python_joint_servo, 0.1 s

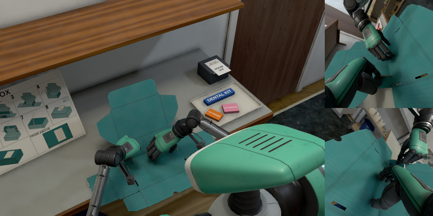R joints 42 25 -34 97 61 -76 -56, 528 -50 18, 27 2 -96, 2 100 2, 62, tips 15 8 124, 21 85 125, 4 86 125, -12 86 122, -27 88 110. L joints 43 37 -36 107 59 -60 -44, 556 80 67, 46 -3 -89, -21 97 -14, 0, tips 12 -43 121, 17 -53 123, 7 -45 63, -10 -43 56, -22 -42 51. Torso joints 212. Base. Camera -205 362 1110, 62 -35 -70, -50 -87 -1
right.servo_j([0.737, 0.434, -0.590, 1.699, 1.067, -1.319, -0.982])
right.gripper.move(0.062)
right.move_thumb(0.015, 0.008, 0.124)
right.move_index(0.021, 0.085, 0.125)
right.move_middle(0.004, 0.086, 0.125)
right.move_ring(-0.012, 0.086, 0.122)
right.move_little(-0.027, 0.088, 0.110)
left.servo_j([0.744, 0.640, -0.621, 1.864, 1.038, -1.041, -0.775])
left.gripper.move(0.000)
left.move_thumb(0.012, -0.043, 0.121)
left.move_index(0.017, -0.053, 0.123)
left.move_middle(0.007, -0.045, 0.063)
left.move_ring(-0.010, -0.043, 0.056)
left.move_little(-0.022, -0.042, 0.051)
torso.move(0.212)
base.move(0.000, 0.000, 0.000)

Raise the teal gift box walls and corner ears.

right.servo_j([0.734, 0.425, -0.610, 1.668, 1.052, -1.314, -0.996])
right.gripper.move(0.063)
right.move_thumb(0.017, 0.010, 0.124)
right.move_index(0.024, 0.090, 0.126)
right.move_little(-0.027, 0.087, 0.109)
left.servo_j([0.664, 0.589, -0.609, 1.916, 0.812, -1.035, -0.428])
left.move_thumb(0.022, -0.069, 0.106)
left.move_index(0.023, -0.023, 0.104)
left.move_ring(-0.011, -0.042, 0.056)
left.move_little(-0.021, -0.041, 0.051)
torso.move(0.211)
